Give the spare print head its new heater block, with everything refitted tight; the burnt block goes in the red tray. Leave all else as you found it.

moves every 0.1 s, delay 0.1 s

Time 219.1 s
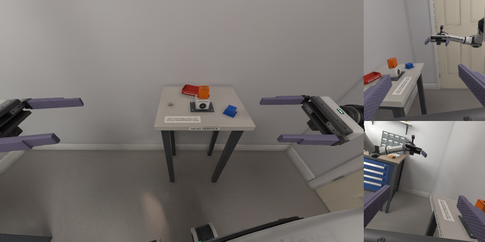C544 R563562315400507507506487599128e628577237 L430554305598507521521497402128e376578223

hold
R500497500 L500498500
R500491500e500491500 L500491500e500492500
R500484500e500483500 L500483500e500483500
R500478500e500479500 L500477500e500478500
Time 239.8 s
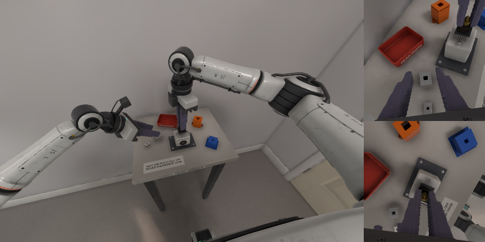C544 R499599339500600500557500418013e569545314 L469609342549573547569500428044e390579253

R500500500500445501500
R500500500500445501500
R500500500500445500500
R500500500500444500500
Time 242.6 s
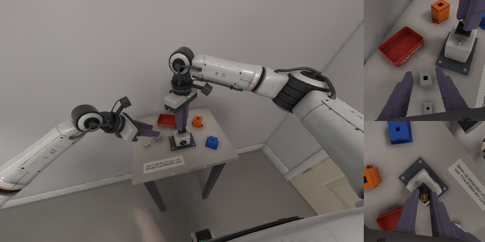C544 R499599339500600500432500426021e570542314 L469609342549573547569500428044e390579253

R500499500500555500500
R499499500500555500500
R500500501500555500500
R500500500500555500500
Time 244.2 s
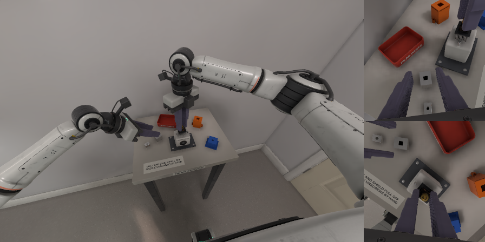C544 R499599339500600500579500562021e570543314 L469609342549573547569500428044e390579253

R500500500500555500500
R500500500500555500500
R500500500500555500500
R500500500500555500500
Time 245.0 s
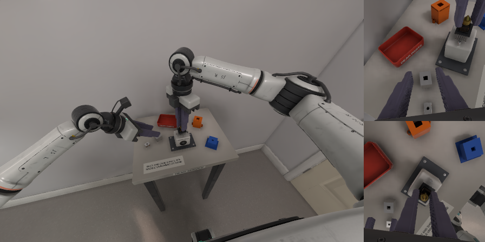C544 R499599339500600500555500416021e570545314 L469609342549573547569500428044e390579253

R500500500499551500489
R500500500499532500500
R500500500500512499500
hold
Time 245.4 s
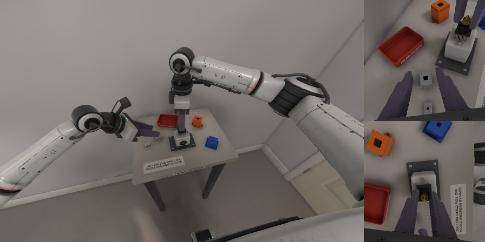C544 R499599339499600500498500400020e569545314 L469609342549573547569500428044e390579253

R500500500500500500500
R500500500500500500496
R500500500500500500496
R500500500500500500504
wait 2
R500500500500477500500
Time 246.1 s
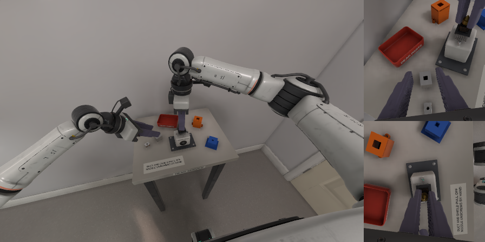C544 R499599339500600500497500400013e569545314 L469609342549573547569500428044e390579253

R500500500500454500500
R500500500500445501500
R500500500500445501500
R500500500500445500500
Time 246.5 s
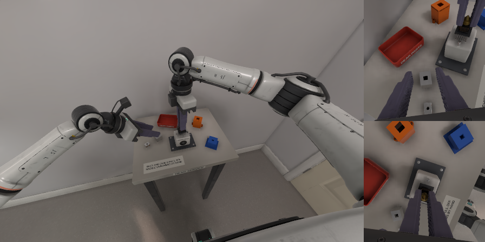C544 R499599339500600500550500413013e569545314 L469609342549573547569500428044e390579253

R500500500500445500500
R500500500500445500500
R500501500500445500500
R500501500500445501500
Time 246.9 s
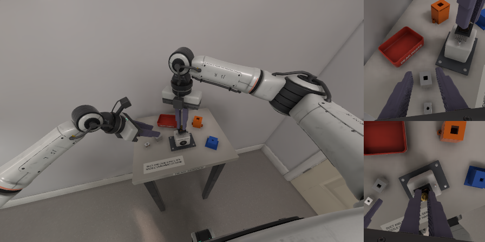C544 R499599339500600500597500478013e569544314 L469609342549573547569500428044e390579253

R500501500500445501500
R500501500500445500500
R500501500500445500500
R500501500500445500500
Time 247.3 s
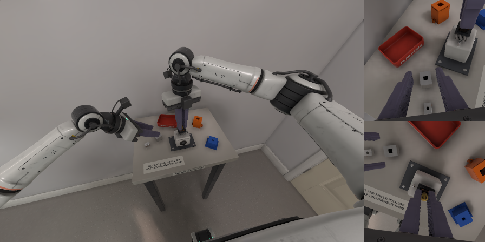C544 R499599339500600500582500557013e569543314 L469609342549573547569500428044e390579253

R500501500500445501500
R500501500500445501500
R500501500500445500500
R500501500500445500500
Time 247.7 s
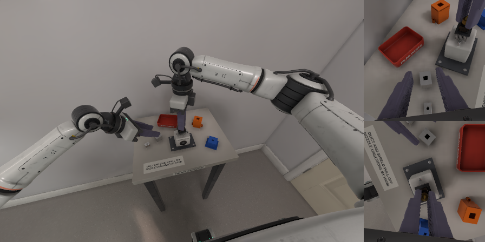C544 R499599339500600500514500599013e570543314 L469609342549573547569500428044e390579253

R500501500500445500500
R500501500500445500500
R500501500500445500500
R500501500500445500500
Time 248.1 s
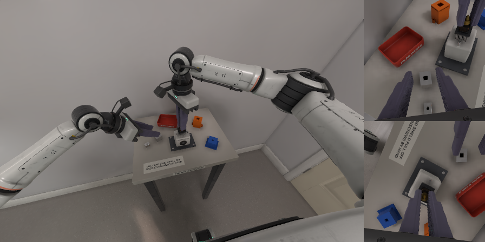C544 R499599339500600500437500577013e570542314 L469609342549573547569500428044e390579253

R500501500500445500500
R500501500500445500500
R500501500500445500500
R500501500500445501500
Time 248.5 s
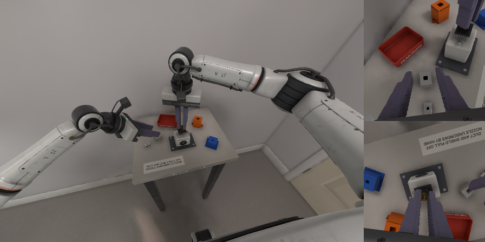C544 R499599339500600500400500506013e570542314 L469609342549573547569500428044e390579253

R500501500500445501500
R500501500500445500500
R500501500500449500510
R500501500500468500508
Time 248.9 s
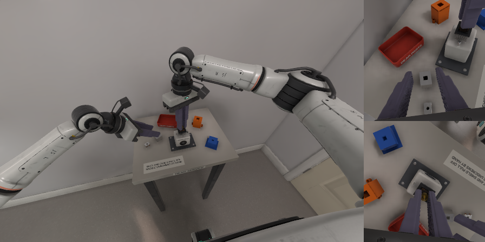C544 R499599339500600500428500431013e570542314 L469609342549573547569500428044e390579253

R500501500500492500500
R500501500500521500500
R500500500500543500500
R500500500500553500500
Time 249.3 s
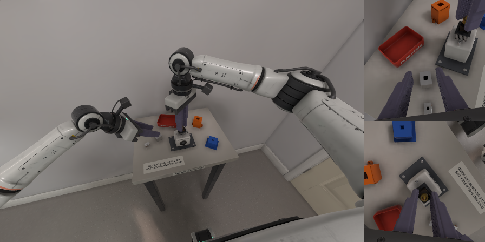C544 R499599339500600500439500421023e570542314 L469609342549573547569500428044e390579253

R500500500500555500500
R500500500500555500500
R500500500500555500500
R500500500500555500500
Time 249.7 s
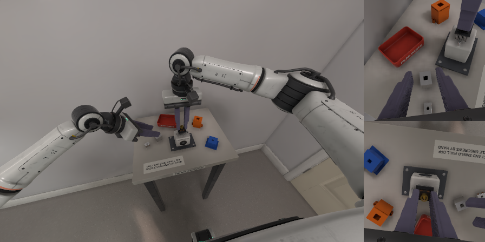C544 R499599339500600500401500489021e570542314 L469609342549573547569500428044e390579253

R500499500500555500500
R500499500500555500500
R500500500499555500500
R500500500499555500500
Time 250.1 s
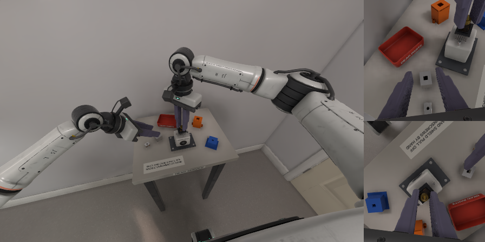C544 R499599339500600500425500566021e570543314 L469609342549573547569500428044e390579253

R500500500500556500500
R500500500500556499500
R500500500500555500500
R500501500500555500500
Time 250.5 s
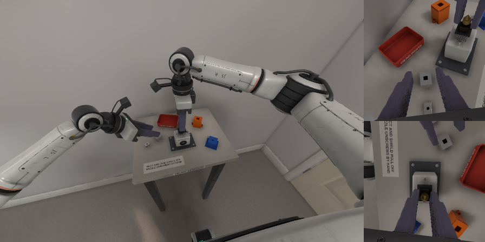C544 R499599339500600500499500600021e570543314 L469609342549573547569500428044e390579253

R500501500500555500500
R500500500500555500500
R500500500500555500500e501498500
R500500500500555500500
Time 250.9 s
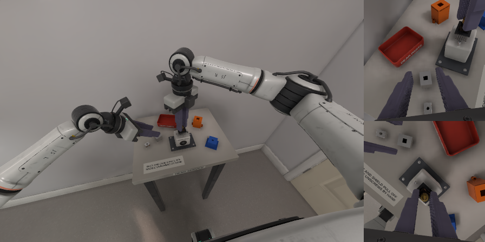C544 R499599339500600500573500569021e570544314 L469609342549573547569500428044e390579253

R500499500500555499500
R500500500499555499500
R500500500500555500500
R500500500500555500500
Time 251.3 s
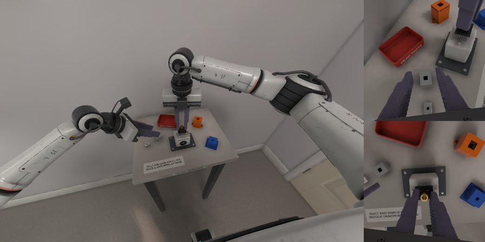C544 R499599339500600499600500493021e569544314 L469609342549573547569500428044e390579253

R500500500500555500500
R499500500500555500500
R500500500500555500500
R500500500500555499500
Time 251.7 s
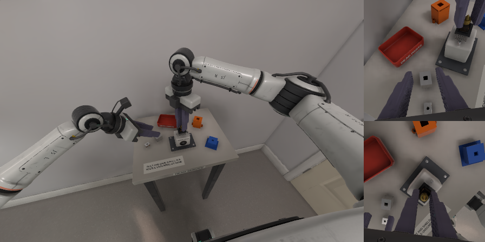C544 R499600339499600500562500422021e570545314 L469609342549573547569500428044e390579253

R500500500500551499489
R500500500500532500500
hold
R500500500500502500500
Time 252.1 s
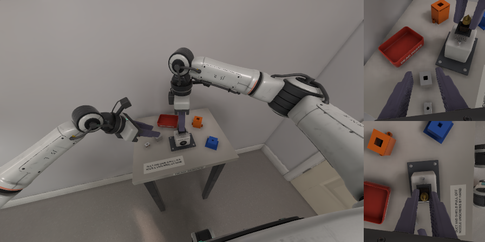C544 R499599339500600500499500400013e569545314 L469609342549573547569500428044e390579253

R500500500500500500496
R500500500500500500496
R500500500500500500504
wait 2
R500500500500477500500
R500500500500454500500
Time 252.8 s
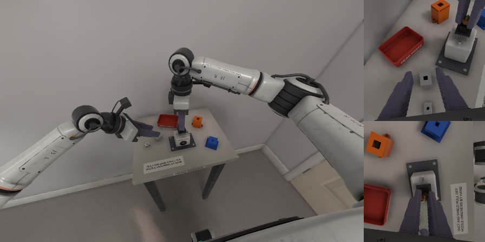C544 R499599339500600500497500400013e569545314 L469609342549573547569500428044e390579253

R500500500500445500500
R500500500500445500500
R500500500500445500500
R500500500500445500500
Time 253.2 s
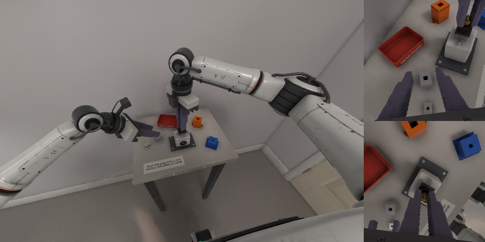C544 R499599339500600500566500425013e569545314 L469609342549573547569500428044e390579253

R500500500500445500500
R500501500500445500500
R500501500500445500500
R500501500500445500500
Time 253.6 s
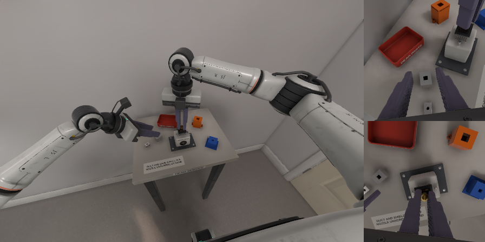C544 R499599339500600500600500498013e569544314 L469609342549573547569500428044e390579253

R500501500500445500500
R500501500500445500500
R499501500500444500500
R499501500500444501500
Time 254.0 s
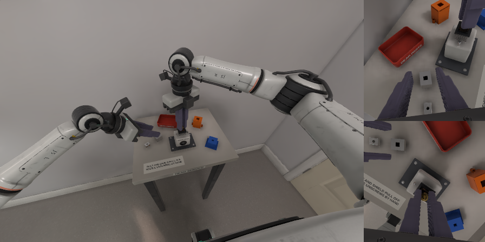C544 R499599339500600500569500572013e570543314 L469609342549573547569500428044e390579253

R499501500500445501500
R499501500500445500500
R499501500500445500500
R499501500500445500500
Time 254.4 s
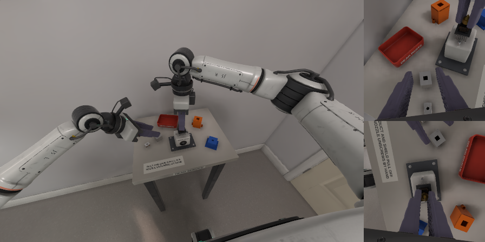C544 R499599339500600500494500600013e570543314 L469609342549573547569500428044e390579253

R499501500500445500500
R499501500499445500500
R499501500499445500500
R499501500500444501500
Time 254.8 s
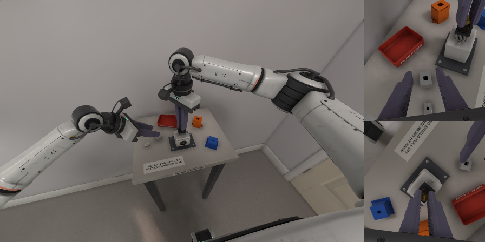C544 R499599339500600500422500563013e570542314 L469609342549573547569500428044e390579253

R499501500500444501500
R500501500500445500500
R500501500500445500500
R500501500500445500500
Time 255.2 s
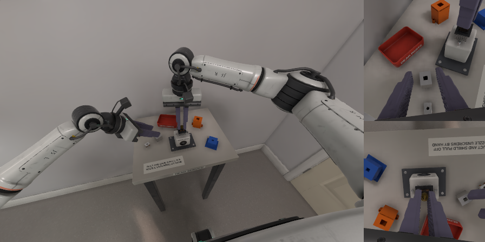C544 R499599339500600500401500485013e570542314 L469609342549573547569500428044e390579253

R500501500500445500500
R500501500500449500510
R500501500500468500508
R500501500500492500500
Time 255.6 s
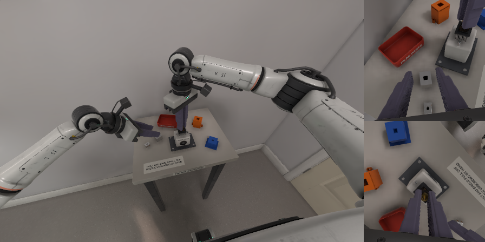C544 R499599339500600500443500418013e570541314 L469609342549573547569500428044e390579253

R500501500500521500500
R500500500500544500500
R500500500500554500500
R500500500500555500500
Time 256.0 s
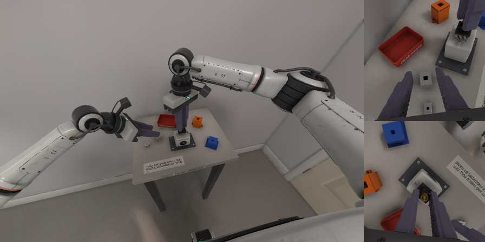C544 R499600339500600500425500434021e570542314 L469609342549573547569500428044e390579253

R500500500500555500500
R500500500500555500500
R500500500500555500500
R500499500500555500500
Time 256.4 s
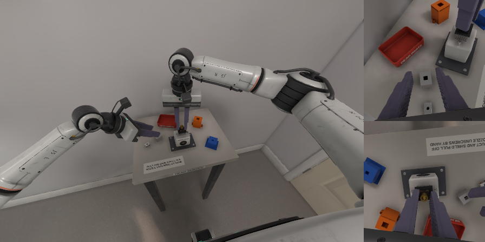C544 R499600339500600500401500510021e570542314 L469609342549573547569500428044e390579253

R500499500500555500500
R500500500500555500500
R500500500500555500500
R500500500500555500500
